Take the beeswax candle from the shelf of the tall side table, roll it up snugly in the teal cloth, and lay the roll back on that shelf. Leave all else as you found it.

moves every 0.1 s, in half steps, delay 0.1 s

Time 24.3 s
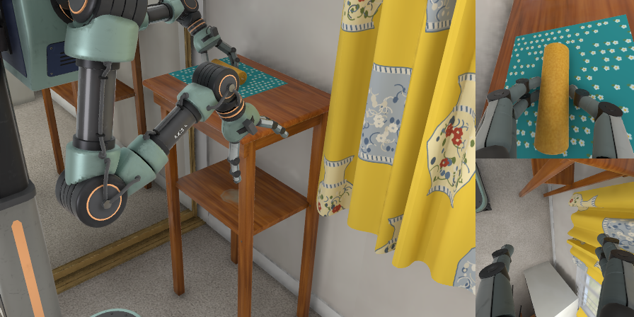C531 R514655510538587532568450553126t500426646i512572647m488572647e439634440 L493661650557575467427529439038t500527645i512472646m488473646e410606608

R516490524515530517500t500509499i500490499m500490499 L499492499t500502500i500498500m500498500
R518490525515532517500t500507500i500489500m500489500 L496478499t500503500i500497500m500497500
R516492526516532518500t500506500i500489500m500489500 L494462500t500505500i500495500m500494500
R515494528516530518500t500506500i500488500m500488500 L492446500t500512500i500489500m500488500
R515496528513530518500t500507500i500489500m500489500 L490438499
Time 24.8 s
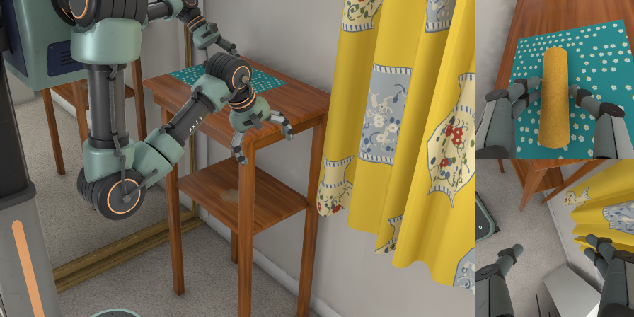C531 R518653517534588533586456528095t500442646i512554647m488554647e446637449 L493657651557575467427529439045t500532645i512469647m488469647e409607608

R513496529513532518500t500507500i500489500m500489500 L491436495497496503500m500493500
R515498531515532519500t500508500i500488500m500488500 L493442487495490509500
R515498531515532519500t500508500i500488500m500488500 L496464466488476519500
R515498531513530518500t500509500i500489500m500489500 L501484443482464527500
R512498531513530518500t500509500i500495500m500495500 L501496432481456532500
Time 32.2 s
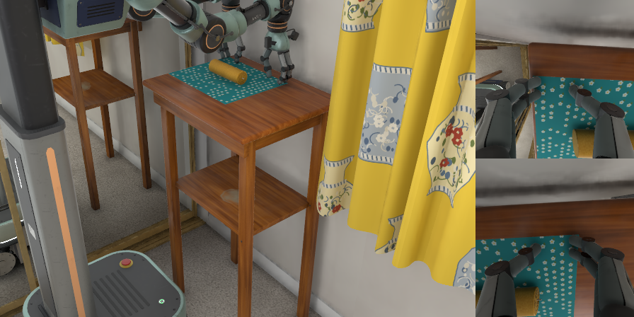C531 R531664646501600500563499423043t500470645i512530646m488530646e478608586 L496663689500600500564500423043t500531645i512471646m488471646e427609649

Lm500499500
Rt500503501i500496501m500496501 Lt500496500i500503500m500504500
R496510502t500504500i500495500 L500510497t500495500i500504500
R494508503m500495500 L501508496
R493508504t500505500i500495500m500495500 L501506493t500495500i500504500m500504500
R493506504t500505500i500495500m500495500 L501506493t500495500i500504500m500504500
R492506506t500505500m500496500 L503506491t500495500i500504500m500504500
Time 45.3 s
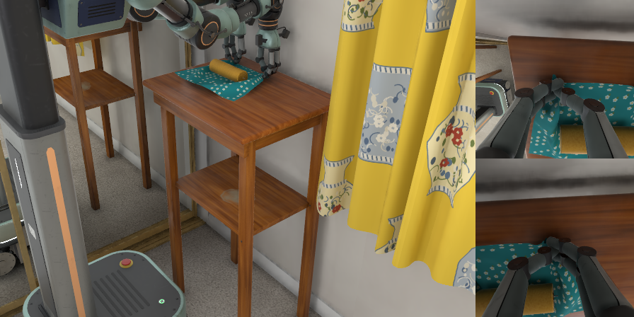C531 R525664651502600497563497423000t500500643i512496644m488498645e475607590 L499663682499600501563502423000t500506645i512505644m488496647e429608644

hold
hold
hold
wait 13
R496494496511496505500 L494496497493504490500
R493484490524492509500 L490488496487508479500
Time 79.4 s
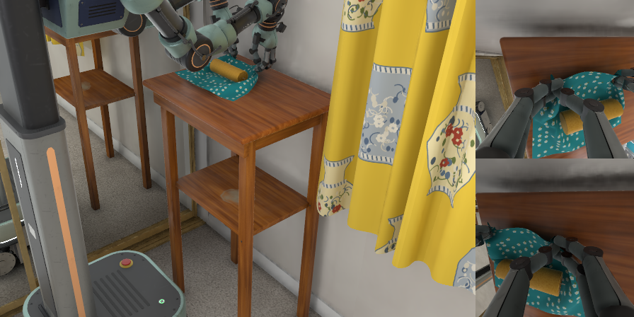C531 R519657651489595529569528433000t500499645i512507647m488500647e470618580 L497657681526595484551472419000t500505644i512505644m488496648e418619645

hold
hold
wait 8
R497492494511490497500 L493494496500508489500
R496488490524482495500 L487488493499516475500
R493482485538474492500 L480484492499526460500
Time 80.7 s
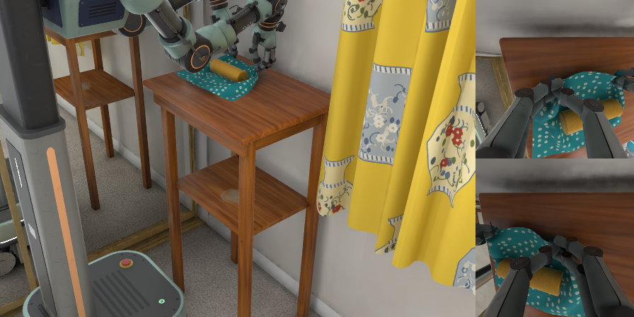C531 R519657652489594531571529436000t500499645i512507647m488500647e469620579 L497657681528594483549471418000t500505644i512505644m488496648e417620645

R491478483546470492500 L479480491499532452500
R490478482549466492500 L477480489499534449500
R491480483551466490500 L479482491500532450500
R490484485548466485500 L480486492505534452500
R488486483546466481500 L481488491509534450500
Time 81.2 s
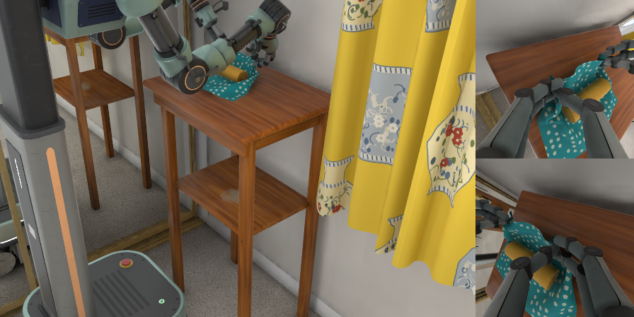C531 R516652649483577561586542471000t500499645i512507647m488500647e468629564 L492652678557577472512459410000t500505644i512505644m488496648e400629646

R487486482545466476500 L480488489514534450500
R485488481545468473500 L478490488517532450500
R483492481545468471500 L478492488519532451500
R484494482543468472500 L480494489519532451500
R484494482542466468500 L481494491521534451500
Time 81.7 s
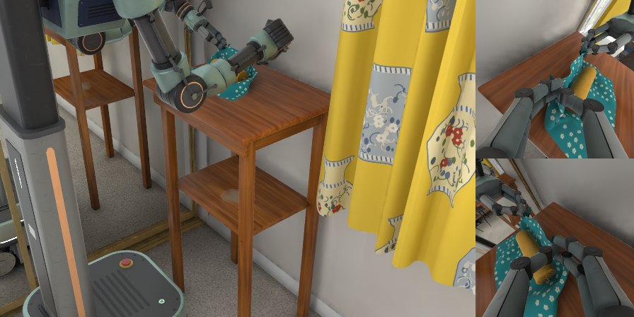C531 R513648645475553581596525513000t500499645i512507647m488500647e467634548 L488649675575553460469475408000t500504644i512505644m488496648e384634649

R484496482539466465500 L483496489524534454500
R484496482536468462500 L481496488529532458500
R483498481533468460500 L480498486533532460500
R481498482532468458500 L478498485536532460500
R481500482529468458500 L481498485534532461500
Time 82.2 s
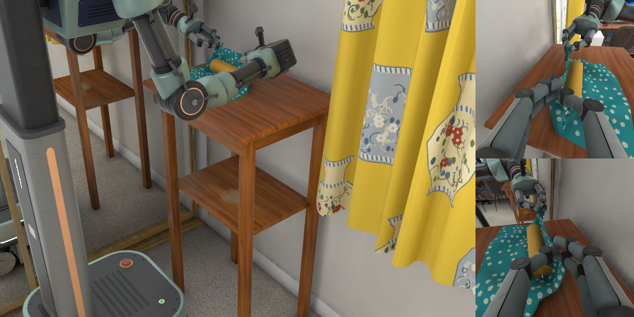C531 R509647640464534587589485543000t500500645i512506647m488500647e468635540 L483648673578534447441514421000t500504644i512505644m488496648e377634651

R483500483529466455500 L481502488536534462500
R483502483527466454500 L483502489539534465500
R486504486524468454500 L486504489542532468500
R486506486520468453500 L487504488543530469500
R484506488519468451500 L487504488543530469500
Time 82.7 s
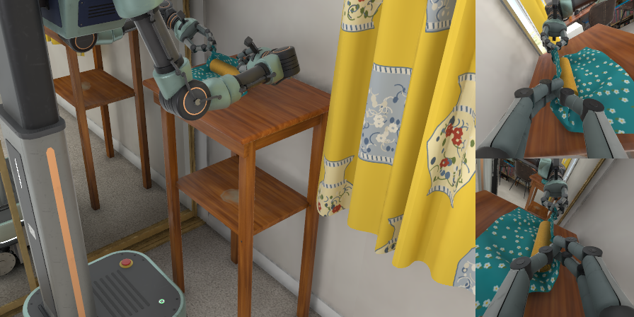C531 R505648636451529582560443556000t500500645i512506647m488501647e470634539 L479649669571529436433556452000t500504644i512505644m488496648e378633654

R484506488519470451500 L486504489542530471500
R487506490517474459500 L487504490538528475500
R491502492513480469500 L491504492529522481500
R494500494507488481500 L496500496518512490500
hold
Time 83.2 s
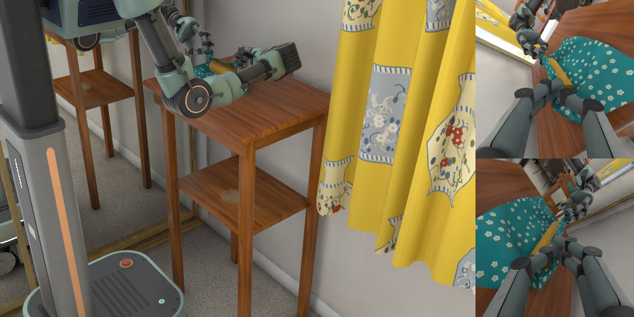C531 R502650634445537575520419555000t500500644i512506647m488501647e471634541 L476650667562536431442581491000t500504644i512505644m488496648e380632654

Rt500516490 L499498499
R499498499500500500500i500490495
hold
Rt500492502i500506503m500504500
hold
hold
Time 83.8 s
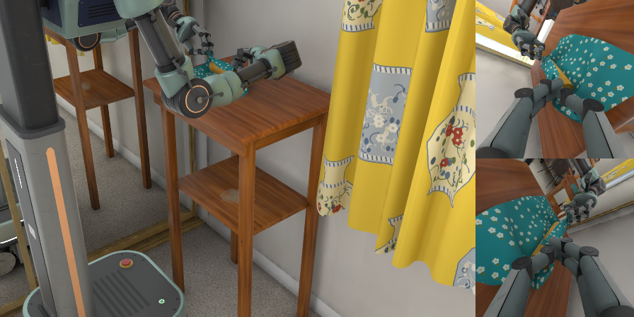C531 R501650633444538574516418555000t500502644i512499644m488501647e471634541 L476650667561538431443582494000t500504644i512505644m488496648e380632654

Rt500495502
Rt500498500i500503501m500499499
Rt500496501i500505501m500501500
Rt500495502i500506502
Rt500495501i500506502
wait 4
Rt500495501i500507503m500502501
L497498497503502497500
Rt500494501i500508503 L497502497513508493500
Rm500503501 L496506496524514487500
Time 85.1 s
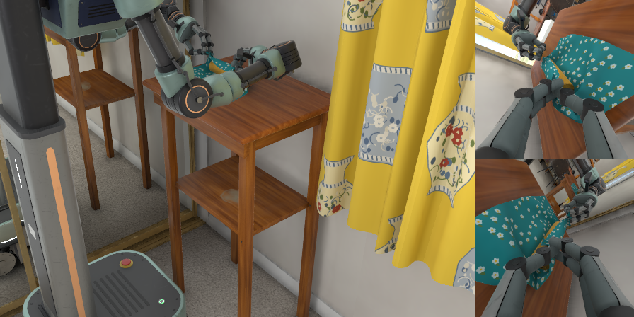C531 R501650633444538574516418555000t500499641i512499644m488502645e471634541 L476651667561538431444583496000t500504644i512505644m488496648e380632654

L496508493535522481500
Ri500509503 L494510492539526479500
Rt500494502 L496508493540526478500
Ri500510504m500504502 L496510493542526479500
L494512492542526482500
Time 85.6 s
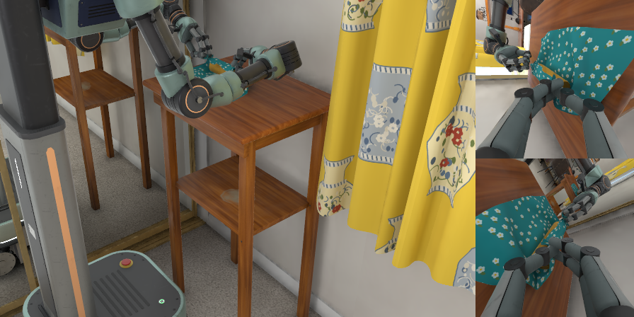C531 R501650633444538574516418555000t500498641i512499643m488502645e471634541 L475654665555550433462586533000t500504644i512505644m488496648e382632653

Rt500494502 L494512492541526486500
Rm500504501 L497510494535522489500
L498506496527516492500
Rm500501500
L497500497
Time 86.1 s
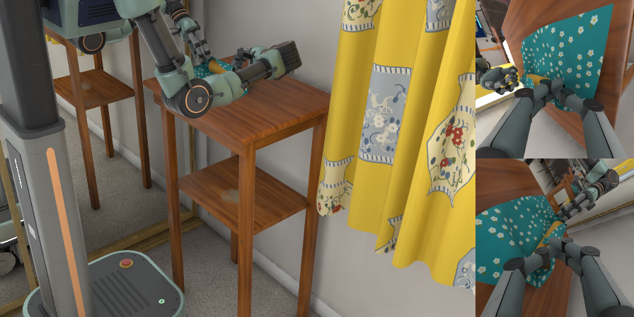C531 R501650633444538574516418555000t500497641i512499643m488506647e471634541 L474657664549564441479575563000t500504644i512505644m488496648e385633649

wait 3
Rm500499500
hold
hold
R499498499t500493502i500511504m500501500 L497496500t500480487i500512492m500521488
R500496497t500486503i500518505m500508501 L496496502t500493495i500498498m500508494
R501494496t500476504i500526505m500517501 L494494503t500511500i500486501m500489498
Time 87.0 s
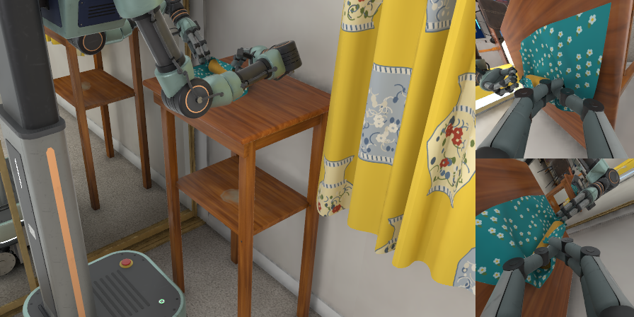C531 R501650633444538574516418555000t500497640i512499643m488506647e471634541 L474657664549564441479575563000t500504644i512504644m488496648e385633649

R503494494t500475502i500527503m500520500 L493492504t500521502i500472503m500481499
R503494494t500484501i500516501m500514500 L494492506t500523503i500475503m500478500
R503494494t500494500i500507499 L493490507t500515502m500485501
R501492493t500500501m500502500 L489482512t500505500m500494500
R501490493i500499499 L482472519
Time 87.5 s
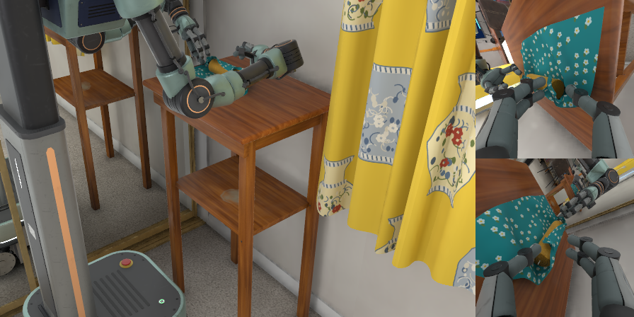C531 R502649632444538574516418555039t500470644i512528648m488525647e472633540 L473655666549564441479575563033t500526646i512477647m488475647e384633650

R507482487t500502501 L475462526t500499500
R515472478i500498500 L474458533501498501500
R521464473 L481466540502486513500
R519464471500500497500t500501500 L491482544501472525500
R516478471498498487500t500501500m500499499 L503494547501462534500
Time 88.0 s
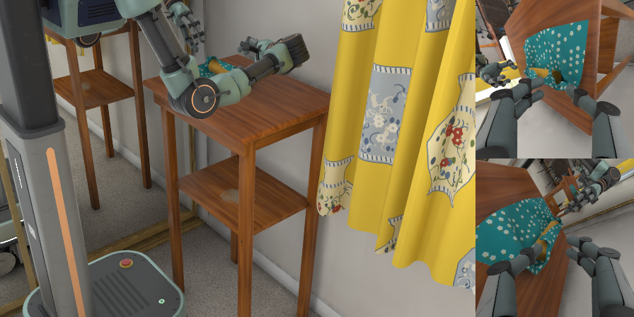C531 R506643628445538574516418555036t500472645i512526647m488525647e476632536 L468647675549567444471573562033t500526646i512476647m488475646e380631658

R511494471494496478500 L507500551501454537500
R502512474489496465500 L508500552501450537500
R497524477489496456500t500501500i500499499 L504500551501448537500
R497524475486494451500 L503496552502446535500
R502518474486494451500 L501496551504444531500
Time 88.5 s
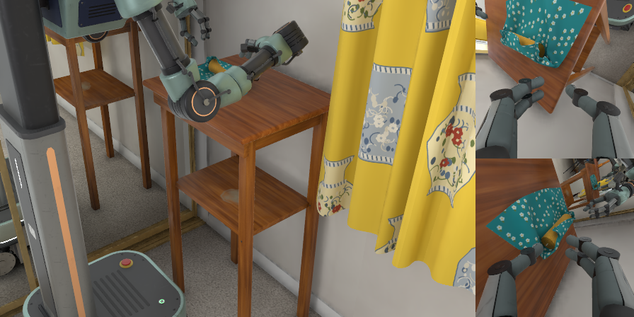C531 R508645621456558569492421561034t500474645i512525647m488524646e476632531 L469647689544583464427556539033t500526646i512476647m488475646e385628662

R508508472485494452500 L500496552504444528500
R511502469485496452500 L498496554505442527500
R515498464483496451500 L497498552506440522500
R519498460483498451500 L496496551508440521500
R520496458482498452500 L493496548508440518500
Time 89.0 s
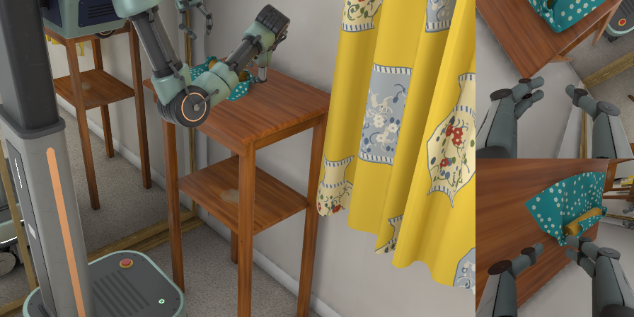C531 R512648613484580558458441569033t500474645i512525646m488524646e470634529 L469647703535593488406535496033t500526646i512476647m488475646e392625664

R522496454482500452500 L491492550509440517500
R523492450481500454500 L488490550509440514500
R523490447479502455500 L490482548509440511500
R520486453482504461500 L491482538509448508500
R516486460486504468500 L491482530507458507500
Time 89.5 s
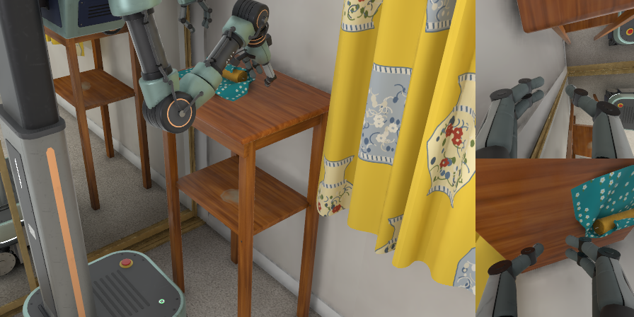C531 R519646601519588544440475576033t500474645i512525646m488524646e462636526 L467645717523597510417525449033t500526646i512476647m488475646e398623664

R508490477492502482500 L493490516504478504500
R503496491
hold
hold
R499498499
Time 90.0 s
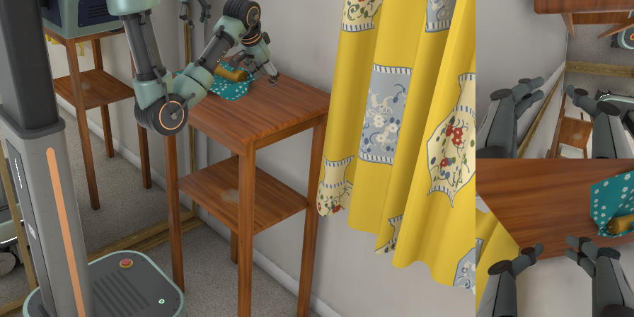C531 R521645597530587539439485578033t500474645i512525646m488524646e458637525 L466643720519597515425524439033t500526646i512476647m488475646e400621665

hold
B499497500
B496490500
B492479500
B488467500
L503492489503498500500 B484457499
